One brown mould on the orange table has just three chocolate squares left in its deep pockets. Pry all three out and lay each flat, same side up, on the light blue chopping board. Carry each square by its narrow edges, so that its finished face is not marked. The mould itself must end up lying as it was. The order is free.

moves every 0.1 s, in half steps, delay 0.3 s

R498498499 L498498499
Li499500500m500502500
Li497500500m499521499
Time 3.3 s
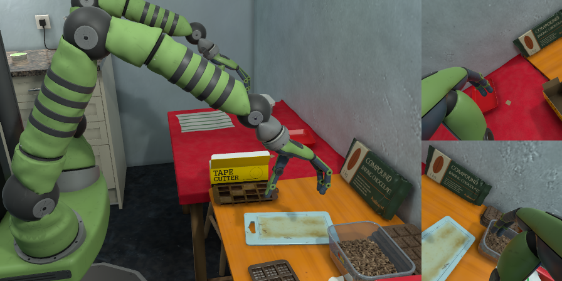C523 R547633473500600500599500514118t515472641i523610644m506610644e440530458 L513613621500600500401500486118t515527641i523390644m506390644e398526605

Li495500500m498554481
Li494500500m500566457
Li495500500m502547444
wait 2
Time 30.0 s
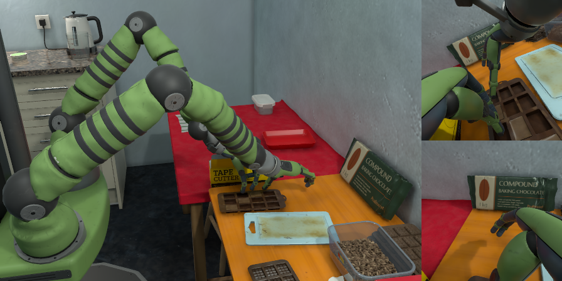C523 R555669544507585552600491502118t515472641i523610644m506610644e474561465 L524671545517597484402515490004t517474646i515443644m506466581e443545587

R498510506500502500500 Lm500500501e510514513
hold
Lt499502498
Lt499498498i500503500
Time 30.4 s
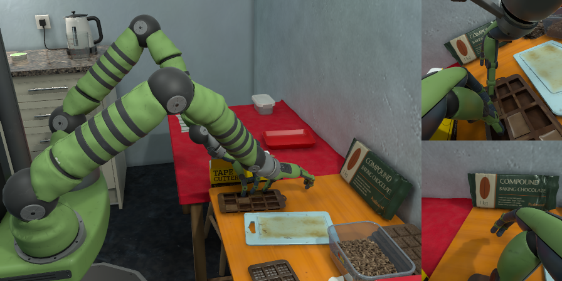C523 R555672545507585552600491502118t515472641i523610644m506610644e476563465 L524675545517597484402515491004t517473646i515443644m506466581e446549590

R498498499 Lt499495498i500505500
Lt499495498i500505500
Lt499496498i500506500
Lt498501498i499506499
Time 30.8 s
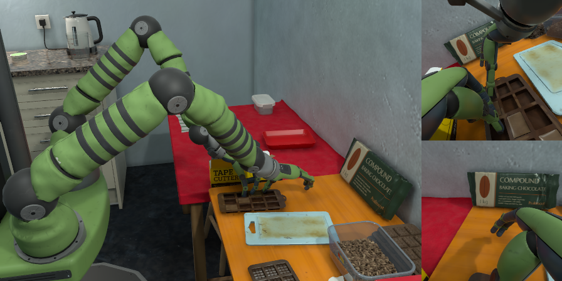C523 R555673545507585552600491501118t515472641i523610644m506610644e476564466 L524675545517597484402515491000t517470646i516444644m506465582e446549591

Lt498502499i500506500
Li500507499
Lt499496499i501505498m500501499
Lt499492498i501507496m500500497
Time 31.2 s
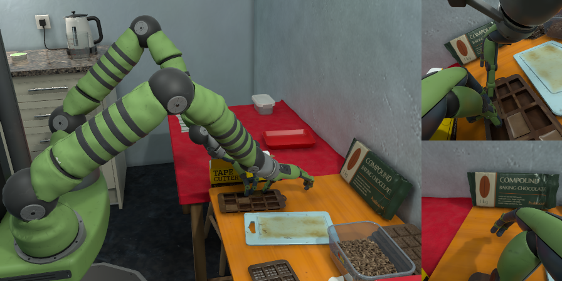C523 R555673545507585552600491501118t515472641i523610644m506610644e476563466 L524675545517597484402516491000t517462645i515449644m506465582e446549591

hold
Lt499493499i501508497m500500496
Lt499492499i501510496
Li501511496m500500496
R498502499 Lt499490499m501500496
R496506498 Lt499489499i502512495
R496508498 Lt499488499i502513495m500500496
R496506498
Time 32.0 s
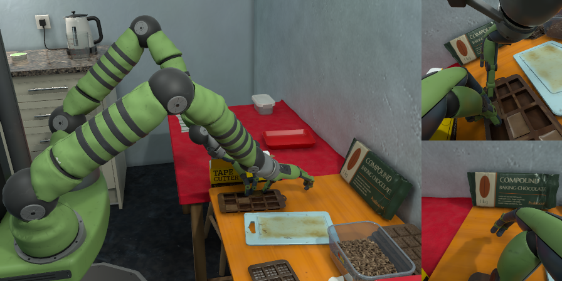C523 R555673545507585552600491501118t515472641i523610644m506610644e476564466 L524675545517597484402516491000t517461645i515449644m506465579e446549591

R496502500 Lm500500496
R491502501
R489502500 Li502513494m500500496
R489502500
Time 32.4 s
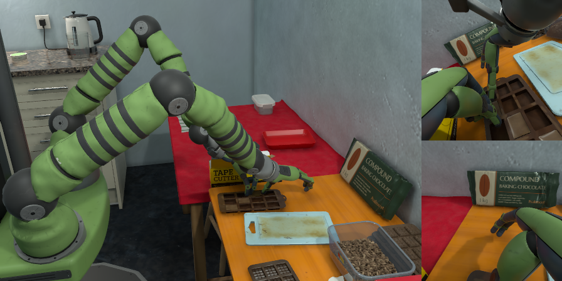C523 R555674545507585552600491501118t515472641i523610644m506610644e476564466 L524675545517597484402516491000t517460645i515450645m506465578e446549591

hold
Lm500500496
R495500502t498497499
Rt498496498 Lm501500496
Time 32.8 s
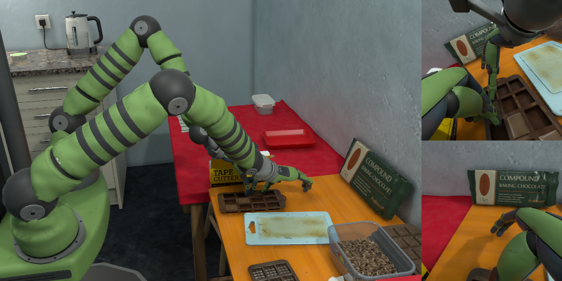C523 R554674545507585552600491501118t516474642i523610644m506610644e476564466 L524675545517597484402516491000t517461645i515450645m506465577e446549591

Lm501500496
Rt499495498
R496498500t499494498 Lm500500496
R493496501
R493496501t498493497 Lm500500496
